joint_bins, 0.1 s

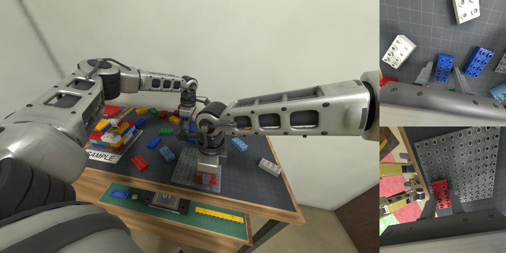R joints 111 -13 -112 87 -67 67 -19, 335 129 48, 1 -1 -100, 94 34 1, 30. L joints 102 45 -117 72 -76 76 -51, 533 330 32, 0 0 -100, -96 -28 0, 48. Torso joints 317. Base. Camera 113 48 405, 67 44 -59, 55 -84 0

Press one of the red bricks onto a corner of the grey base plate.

128 128 127 129 127 127 129 47 128 128 128 128 128 128 128 111 128 128 128 128
